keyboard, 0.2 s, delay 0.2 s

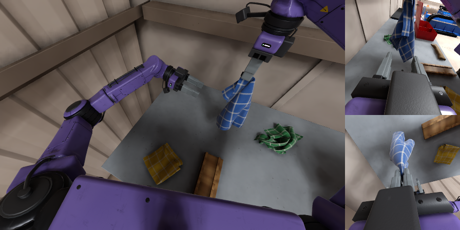R 236 247 319, 0 100 0, -59 0 -81, 10. L 108 371 381, 88 21 -43, -44 0 -90, 50. Base. Head 9 56. Camera 601, 0 83 56, 100 0 0

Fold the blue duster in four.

R> x8
